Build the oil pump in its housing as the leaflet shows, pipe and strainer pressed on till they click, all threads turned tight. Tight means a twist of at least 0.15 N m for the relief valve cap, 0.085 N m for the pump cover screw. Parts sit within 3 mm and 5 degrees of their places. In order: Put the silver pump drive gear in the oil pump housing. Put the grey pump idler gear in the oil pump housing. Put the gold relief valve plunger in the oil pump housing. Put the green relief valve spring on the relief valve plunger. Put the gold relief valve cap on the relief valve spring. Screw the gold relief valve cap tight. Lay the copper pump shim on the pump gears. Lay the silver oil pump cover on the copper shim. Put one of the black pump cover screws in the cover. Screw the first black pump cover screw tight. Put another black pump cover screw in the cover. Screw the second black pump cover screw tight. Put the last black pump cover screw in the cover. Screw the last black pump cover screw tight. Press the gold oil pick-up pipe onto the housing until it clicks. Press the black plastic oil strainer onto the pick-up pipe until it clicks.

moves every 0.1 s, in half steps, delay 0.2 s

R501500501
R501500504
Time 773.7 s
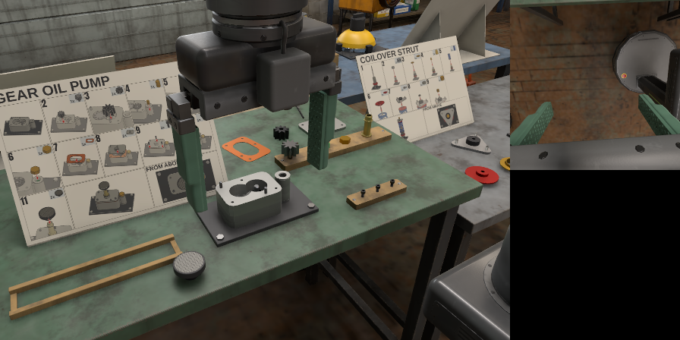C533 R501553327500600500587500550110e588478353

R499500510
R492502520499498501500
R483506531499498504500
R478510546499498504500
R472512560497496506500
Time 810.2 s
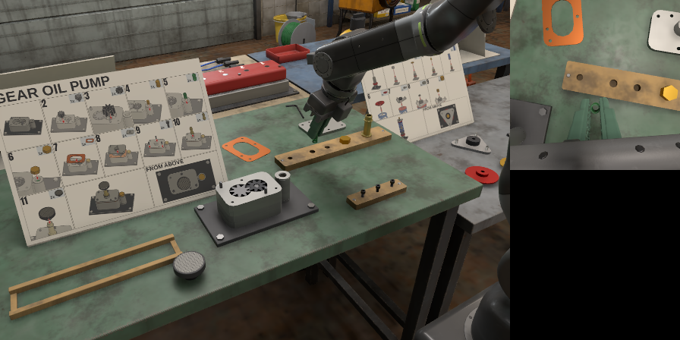C533 R528616465473592530573499569011e587512381

R445480405499486501500
R446488409499486501500
R457506424500488500500
R468524444500492500500
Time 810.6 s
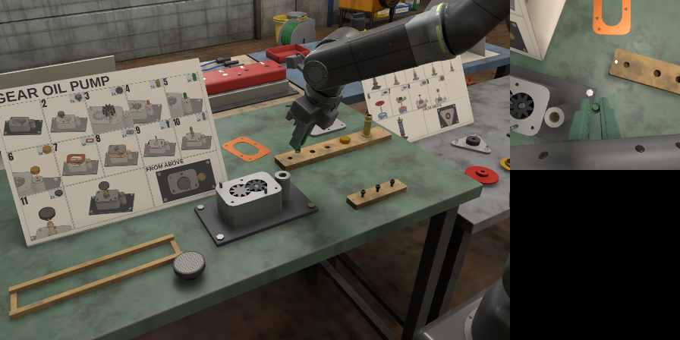C533 R517611445470592527565499576011e591510373

R481520471
hold
hold
hold
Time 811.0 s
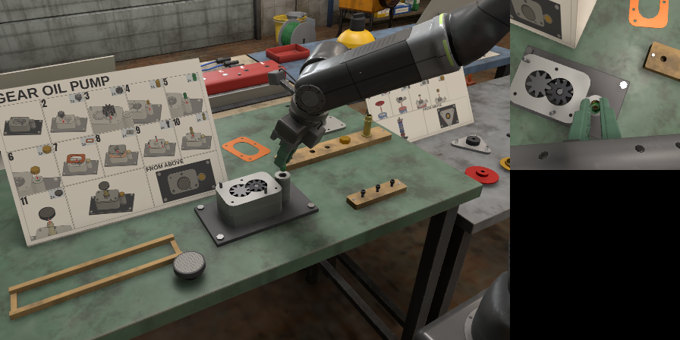C533 R510614435469592526562499579011e589510372

hold
hold
R503500500
hold
R501500501
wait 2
R503498500
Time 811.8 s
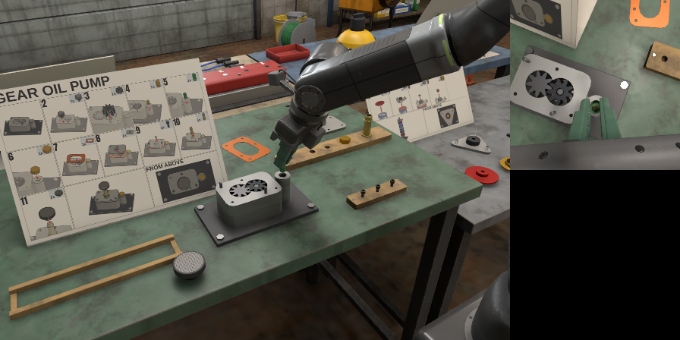C533 R511615436469592525562499579011e589510372

R503502500499500501500
R503510500
R501516499499500501500
R501518499
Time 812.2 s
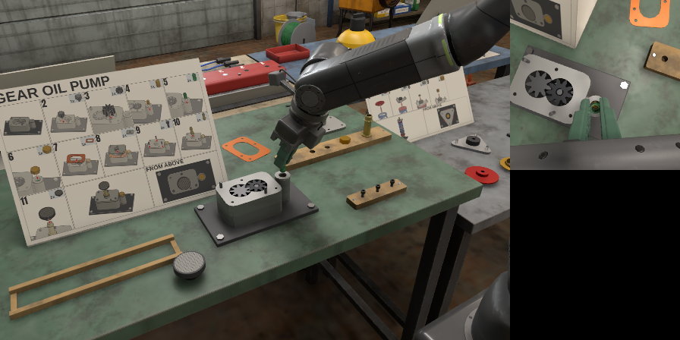C533 R511616436468592525562500579011e588510372

R500516500
R500516500
R501512499
hold
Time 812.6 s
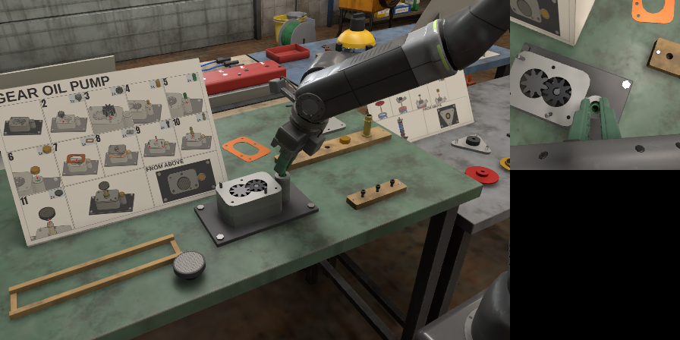C533 R511619436468592525562500579011e586511374

R503500500
hold
hold
R500498500500500500514
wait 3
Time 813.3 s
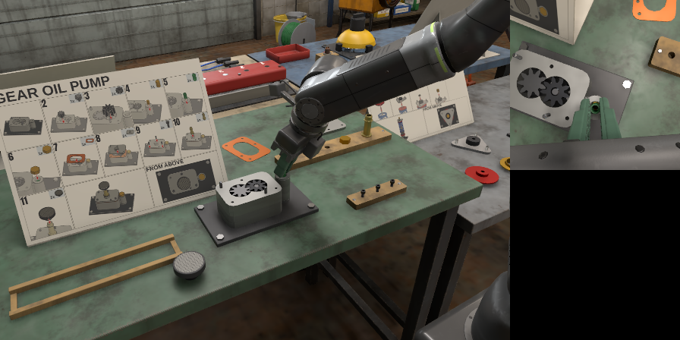C533 R511620436468592525562500579011e586511374

hold
hold
hold
hold
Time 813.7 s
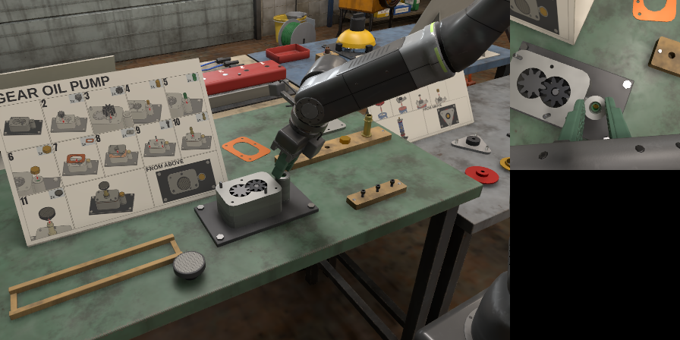C533 R511620436468592525562500579025e586511374

R514480514499496496500
R527462532498490493521
R542468555498484487500
R555488570497480483500
R560502578496478482500
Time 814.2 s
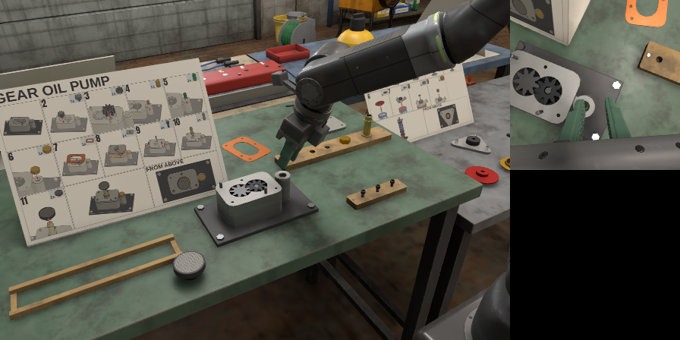C533 R516615442471593522556498583025e588511375

R562506580497478483500
R562510580497478483500
R560510578497478483500
R560510578494478483500
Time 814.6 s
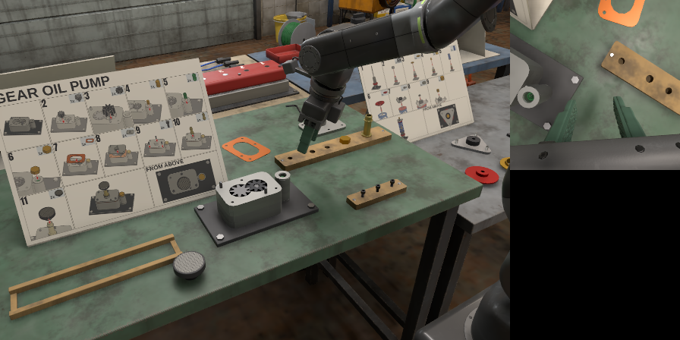C533 R529616459480597515541495591046e585513384

R560510578494476483500
R560512578494476483500
R562514577493478485500
R560518576494478486500
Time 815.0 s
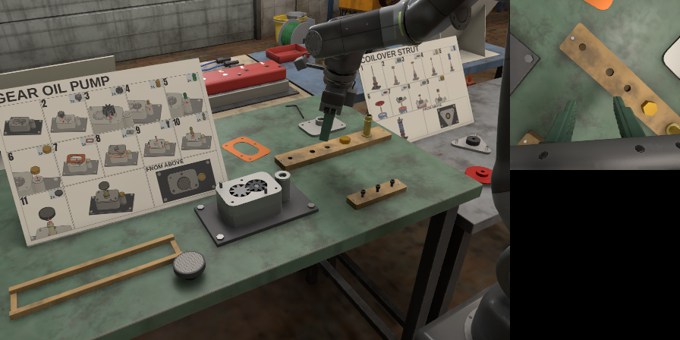C533 R542618476490599507523495597046e582517397

R556524571493478487500
R545534555496482490500
R532538536497488494500
R514524517499494496500
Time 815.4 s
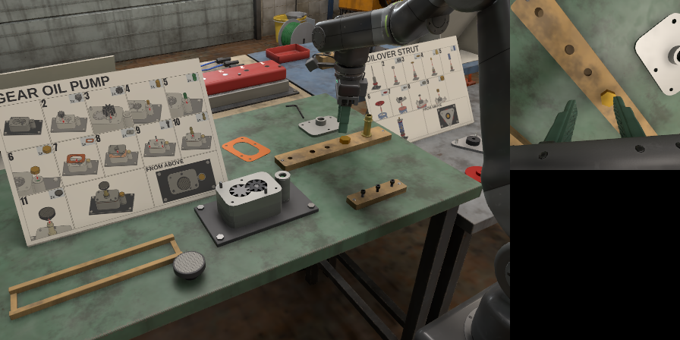C533 R553624491498600501508500600046e580524412

hold
hold
hold
hold
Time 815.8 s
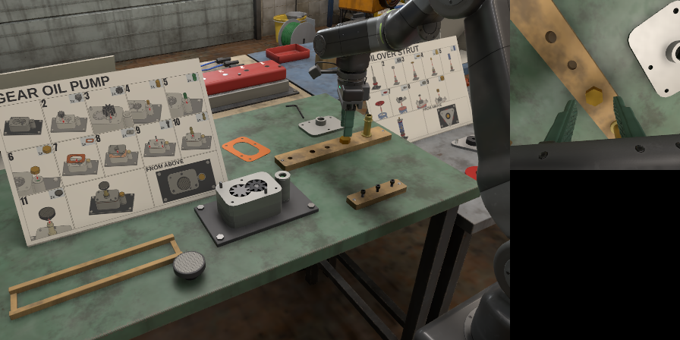C533 R555627494500600500505500600046e579526415

hold
R500498497
hold
R500498497
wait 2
R500516497
R500534497
R501538499
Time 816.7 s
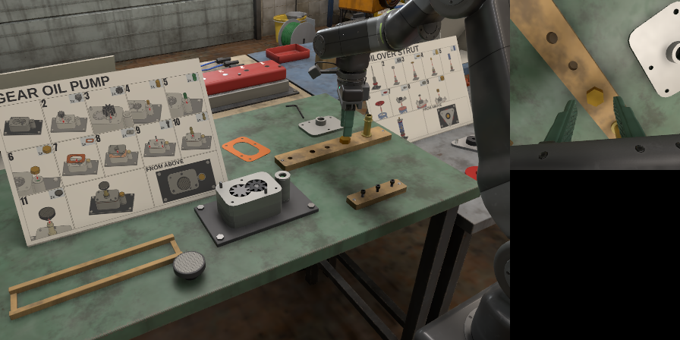C533 R555628493500600500505500600046e579526415

R501526499
R501512499
hold
hold
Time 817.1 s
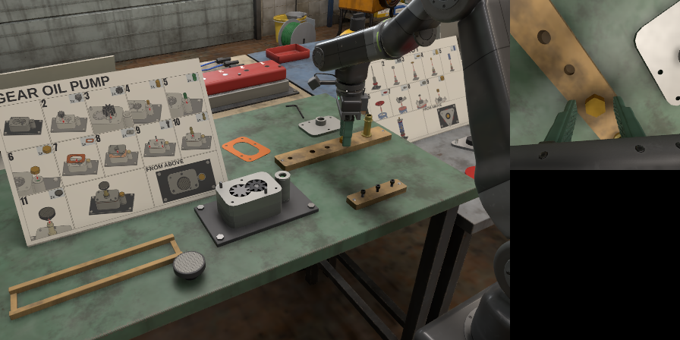C533 R555635493500600500505500600046e578528417

R501498499500500500471
hold
hold
hold
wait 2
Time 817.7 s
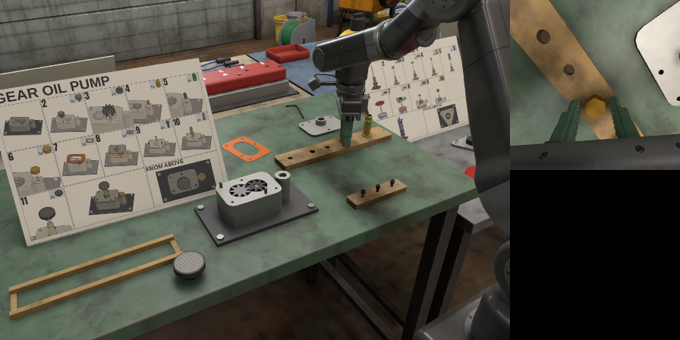C533 R555635493500600500505500600024e578528417

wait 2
R500474497
R496450493501496501500
R480438472501476501500
R464442448500454500500
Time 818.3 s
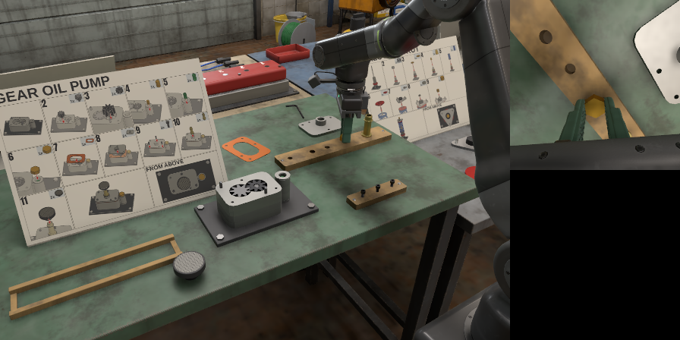C533 R554630493500600500504500600024e579526415

R447452429500438500500
R441466417499428499500
R437474413499424499500
R437478410500422500500
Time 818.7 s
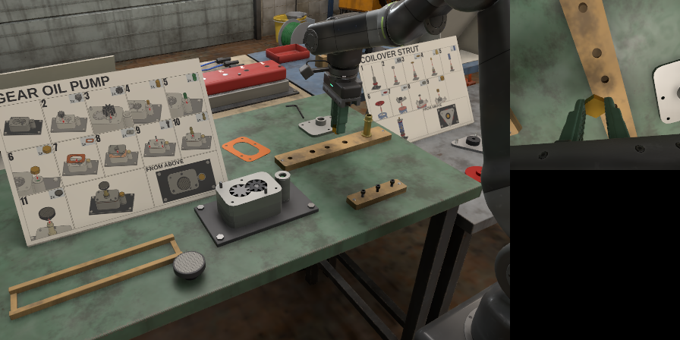C533 R544620479500600500462500593024e578520403

R437480410499422501500
R438480412499422501500
R437480413500422500500
R437480413500422500500
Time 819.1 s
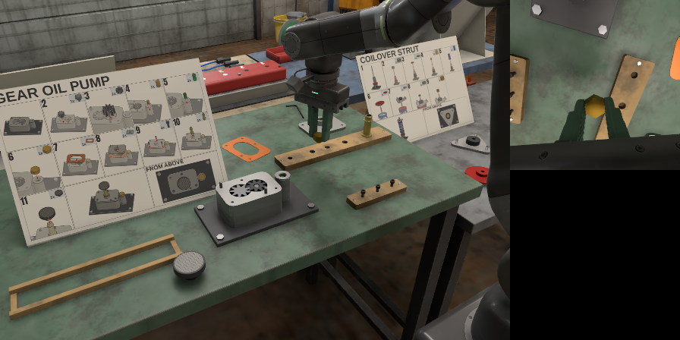C533 R532616463500600500422500562024e578517394

R438484412499422501500
R439494413499424501500
R450510429499436501500
R464524448500454500500
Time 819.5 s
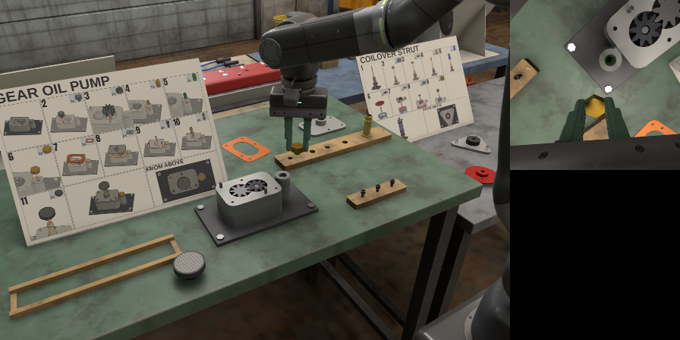C533 R516613442500600501400500501024e576515383

R483520475500476500500
R494506492
R503498500499500501500
R503498500
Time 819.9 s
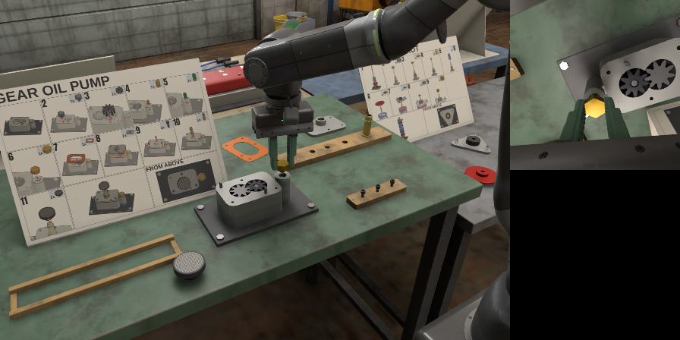C533 R511617435500600501402500479024e574515381

hold
R501506499
R501512499
R501516499
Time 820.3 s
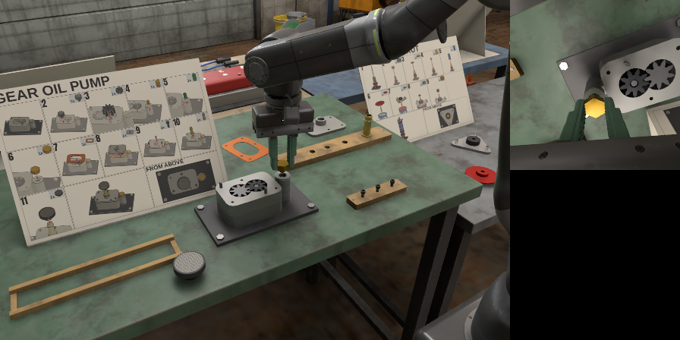C533 R511617435500600500402500479024e574515381

R503514500
R503508500
hold
hold
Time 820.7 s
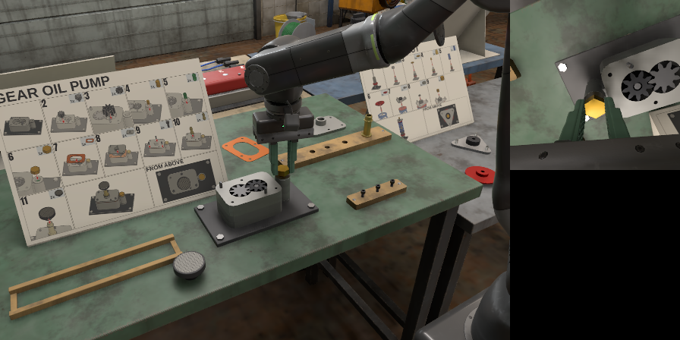C533 R511620435500600500402500480024e573516382

R501502499501548501500
R501502499501594501500
R501502499500614500500
R501502499500616500500
R501502499500616500500
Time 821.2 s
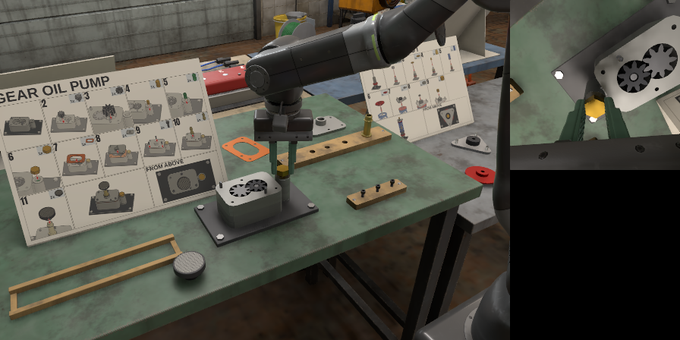C533 R511620435500600501403500523024e573516382

R501502499500616500500
R501502499500618500500
R501502499500618500500
R501502499500616500500
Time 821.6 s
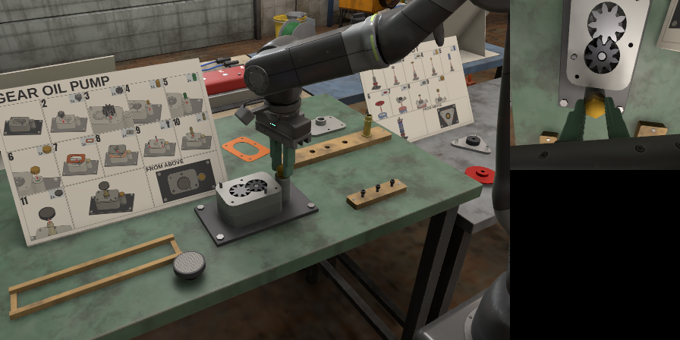C533 R511620435501600501454500589024e572516382

R501502499500616500500
R503502497501618501500
R501502496501618501500
R501502496500616500500
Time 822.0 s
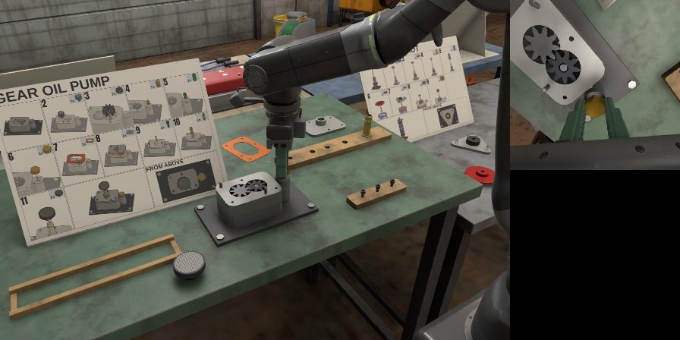C533 R511620435501600500537500593024e572516382

R501502496500616500500
R501502496500618500500
R501502496499618501500
R501502496501616501500
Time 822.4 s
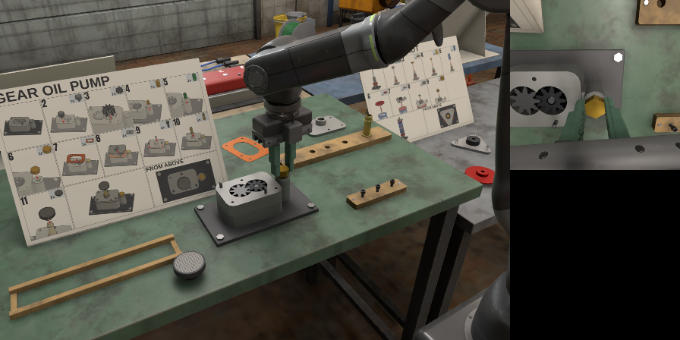C533 R511620435501600500594499533024e572516382

R500502497500616500500
R500502497500616500500
R500502497501616501500
R500502497501618501500
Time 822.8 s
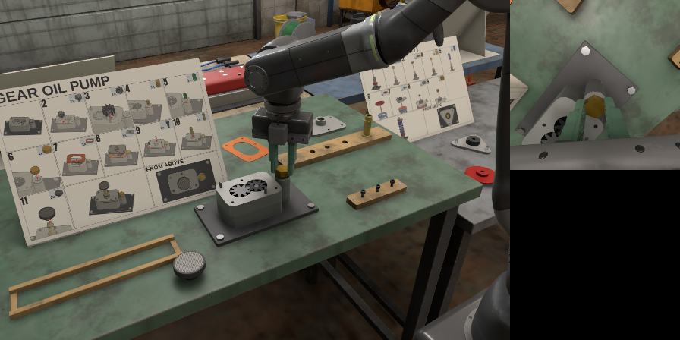C533 R512620435501600500587499450024e572516382

R500502497501618501500
R500502497500616503500
R500502497501608501500
R500502497500570500500
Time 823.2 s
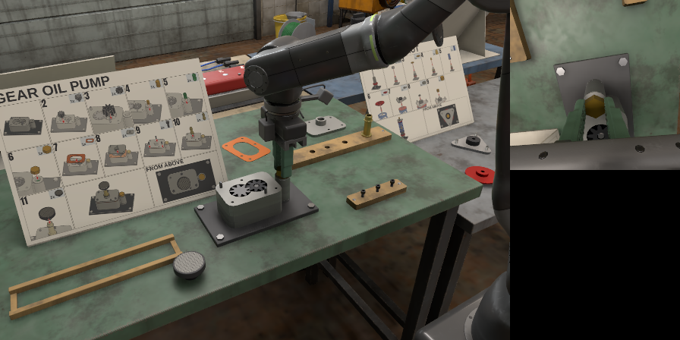C533 R512620435501600500529500404024e572516382

hold
R500502497500506500500
hold
hold
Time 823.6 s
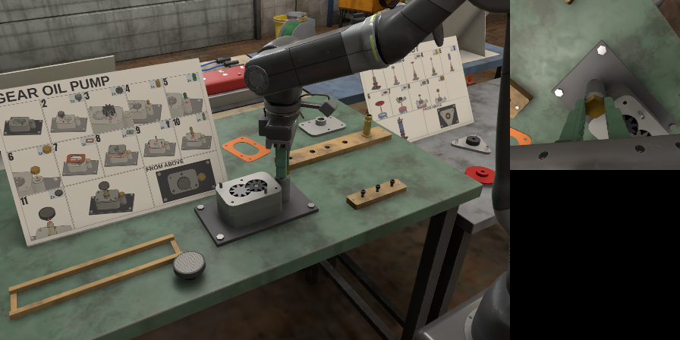C533 R512620435501600500478500402024e572516382

R500502497500500500512
hold
hold
hold
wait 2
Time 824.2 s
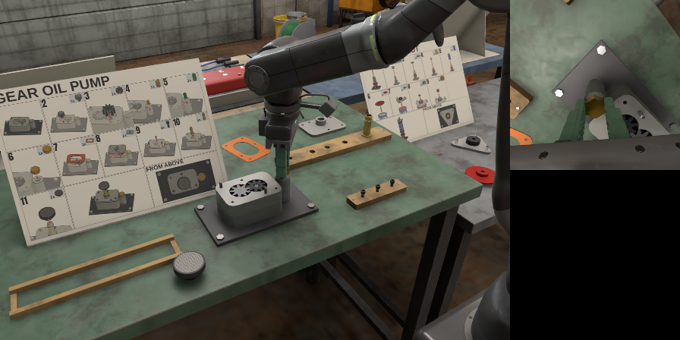C533 R512620435501600500478500403027e572516382

R503498500499492501500
R503498500499452501500
R503496500500408500500
R501496499500386500500
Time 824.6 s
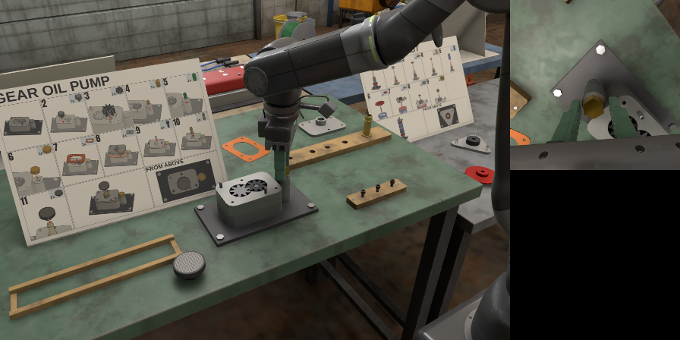C533 R511620435500600500484500401036e572516382

R501496499500384500500
R501498499500384500500
R501498499500382500500
R503500500500382500500
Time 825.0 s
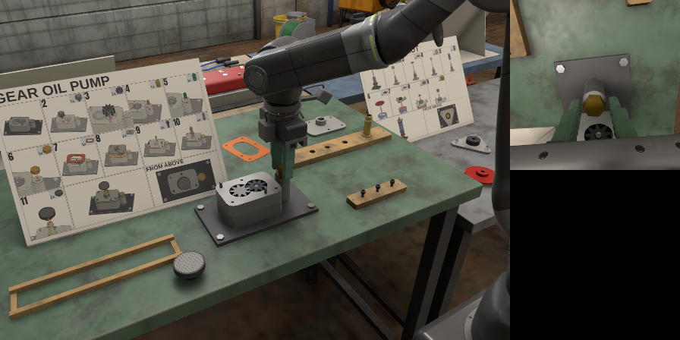C533 R511620435500600500562500421036e572516382

R503500500500382500500
R503498500500384500500
R500498500500384500500
R500498500499382499500
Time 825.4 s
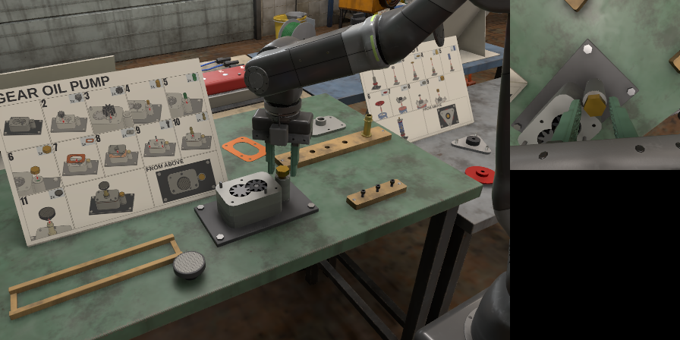C533 R511620435500600500600500497036e573516382

R501500499499382499500
R503500500500384500500
R503498500500384500500
R503498500500382500500
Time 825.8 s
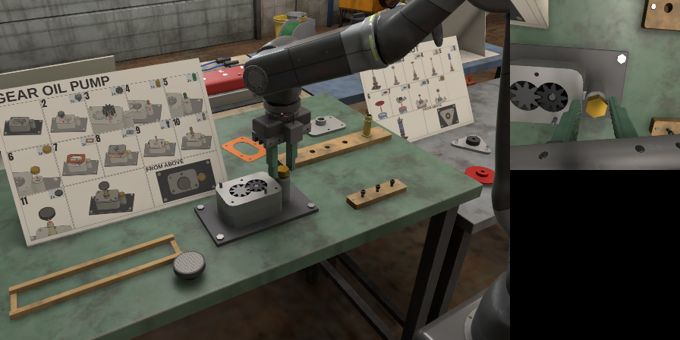C533 R511620435500600500567500575036e572516382

R501498499500382500500
R501498499500382500500
R501498499500382500500
R503500500500384500500
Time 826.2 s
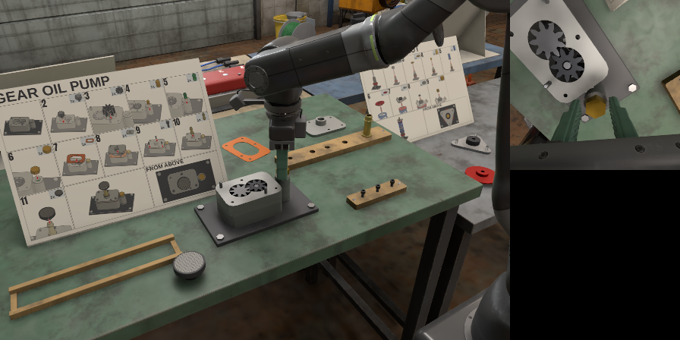C533 R511620435500600500486500599036e573516382

R503500500500384500500
R503498500500382500500
R501498499500382500500
R501498499500384500500
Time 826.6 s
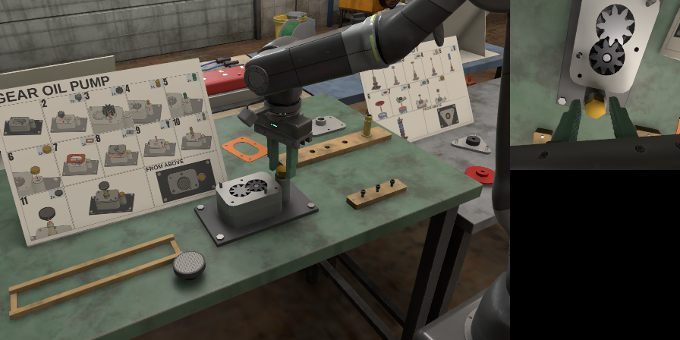C533 R511620435500600500415500553036e573516382

R501500499500392500482
R503500500500430500500
hold
hold
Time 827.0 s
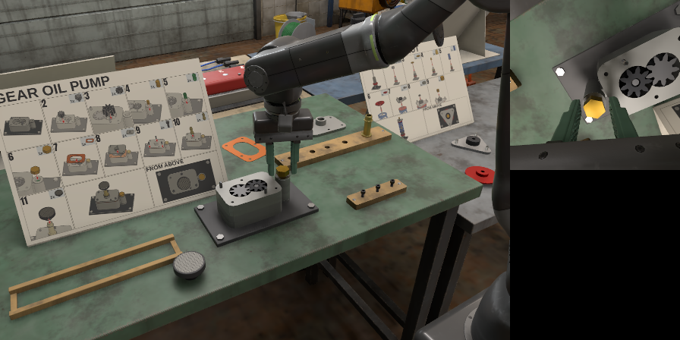C533 R511620435500600500402500482036e572516382

R501498499500500500500
hold
R500498500500508500500
R500498500500548500493
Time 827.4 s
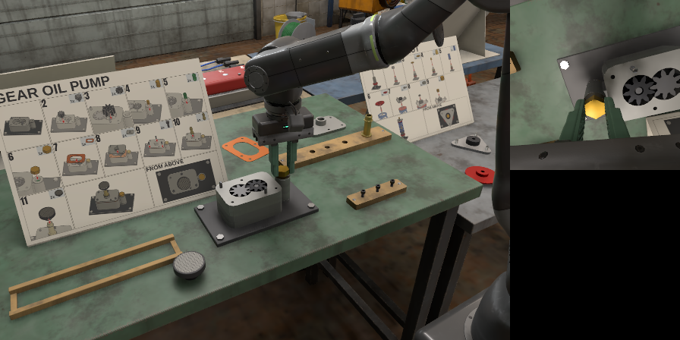C533 R512620435500600500404500471024e572516382

R501498499501592501504
R501498499501614501500
R501498499500618500500
R501498499500618500500
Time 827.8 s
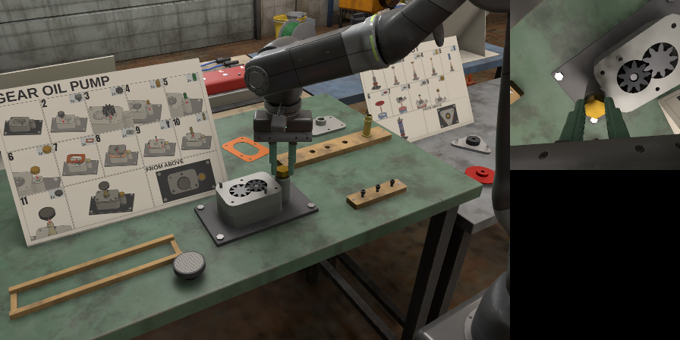C533 R511620435500600500403500526023e573516382

R501498499500618500500
R501498499500618500500
R501498499501618501500
R501498499501616501500
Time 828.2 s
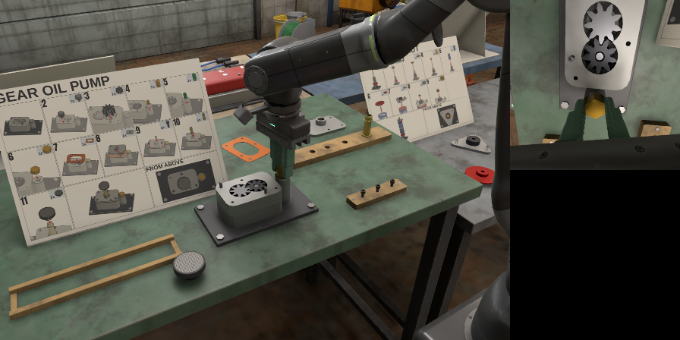C533 R511620435500600500458500591024e572516382

R503498497500616500500
R503498497500618500500
R503498497500618500500
R503498497500618500500
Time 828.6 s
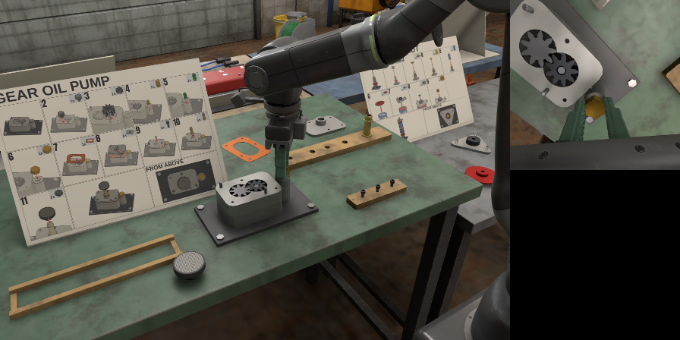C533 R511620435500600500543500590024e572516382

R501498496500618500500
R501498496500616500500
R501498496500616500500
R501498496500618500500
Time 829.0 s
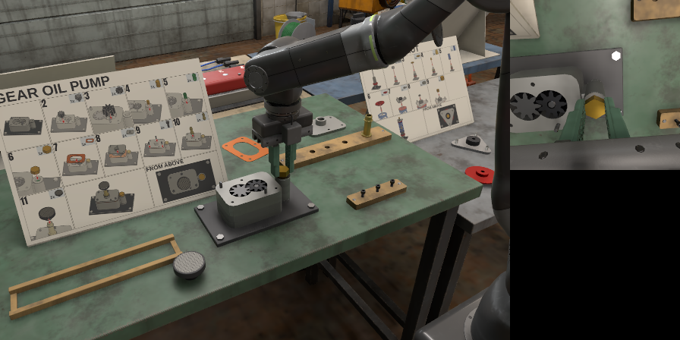C533 R511620435500600500597500525024e572516382

R501498496500618500500
R501498496500618500500
R500498497500616500500
R500498497500616500500
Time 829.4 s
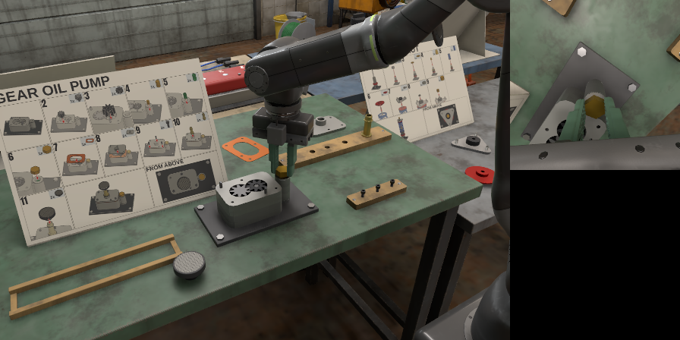C533 R512620435500600500581500442024e572516382

R500498497501618501500
R499498496501618501500
R499498496500610500500
R500498497500568500500
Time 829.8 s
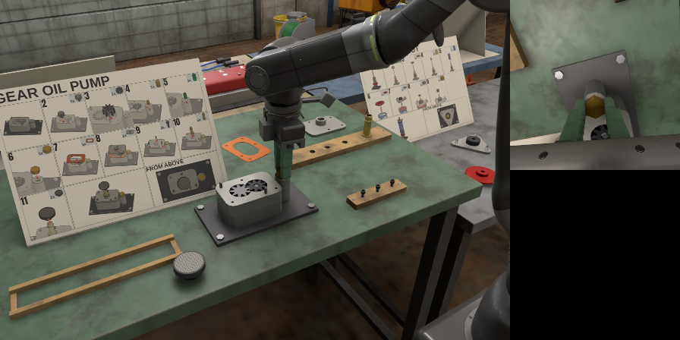C533 R512620435500600500508500400024e572516382

R500498497500524500500
R500498497500504500500
hold
hold
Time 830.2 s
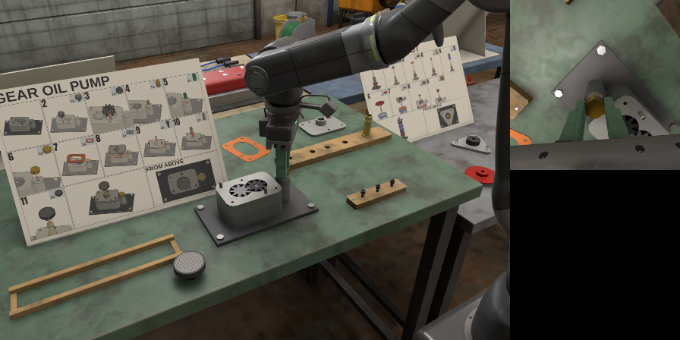C533 R512620435500600500477500403024e572516382

R500498497500498500512
hold
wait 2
R500498500500492500500
R500498500500452500500
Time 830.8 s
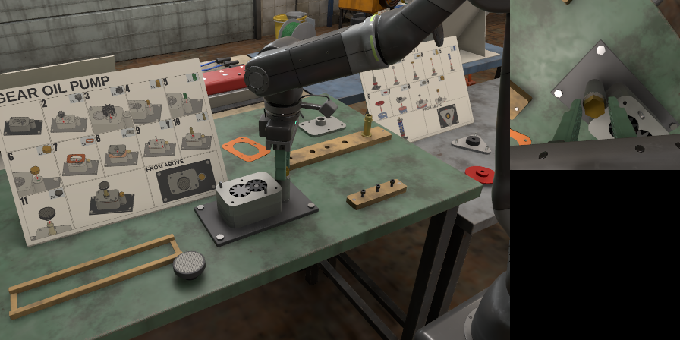C533 R511620435500600500478500403036e572516382

R503498500500408500500
R504498499500386500500
R503500500500382500500
R501500499500382500500
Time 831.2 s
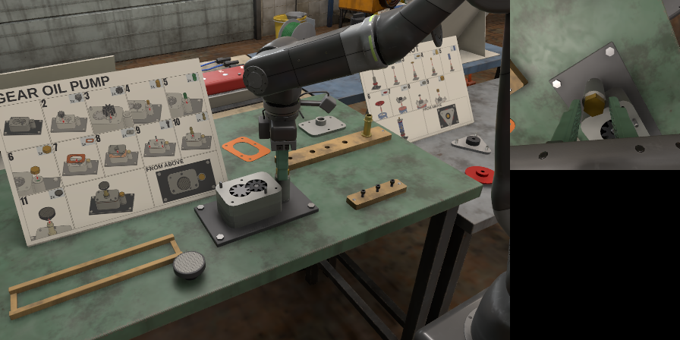C533 R511620435500600500523500403036e572516382

R501498499500384500500
R501498499500384500500
R503498500500382500500
R503500500499382499500
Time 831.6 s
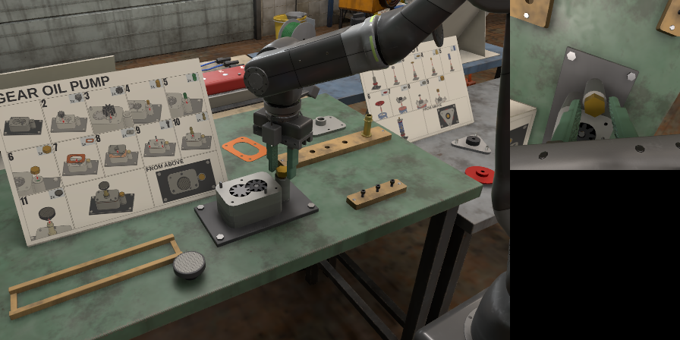C533 R511620435500600500589500455036e572516382

R503498500499384499500
R500498500500384500500
R501498499499382501500
R501500499500382500500
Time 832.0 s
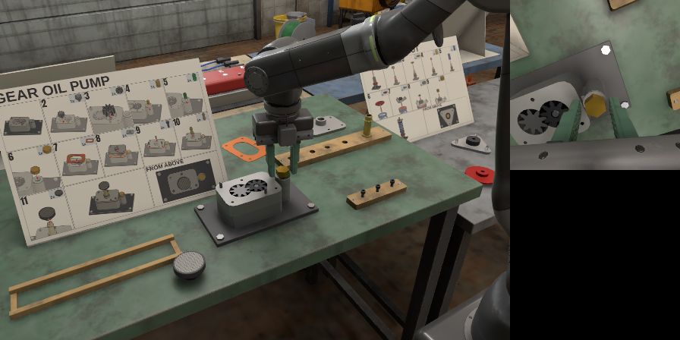C533 R511620435501600500596499529036e572516382

R503500500500382500500
R503498500500382500500
R503498500500384500500
R501498499500384500500
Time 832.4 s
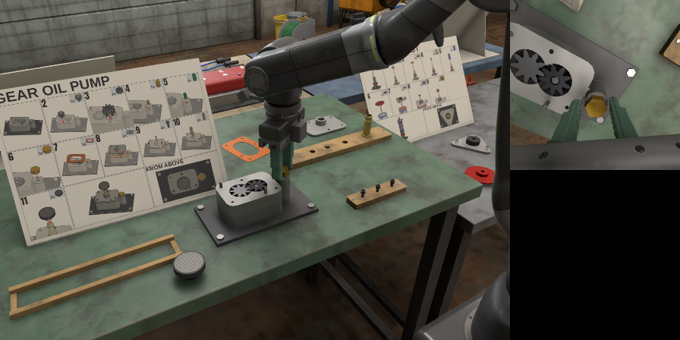C533 R511620435500600500529500596036e572516382

R501498499500382500500
R501498499500382500500
R501500499500384500500
R503500500500384500500
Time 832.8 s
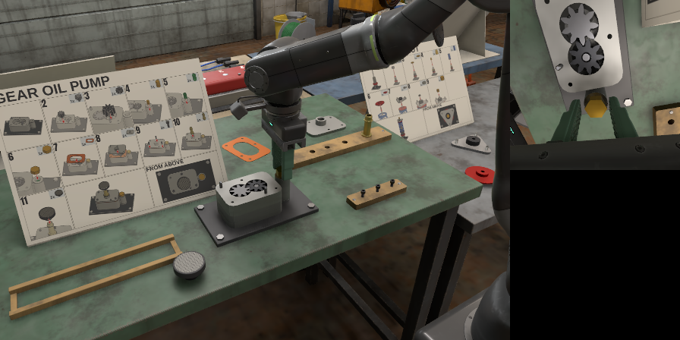C533 R511620435500600500445500584036e572516382

R503498500500382500500
R503498500500382500500
R500498500500390500482
R500498500500432500500
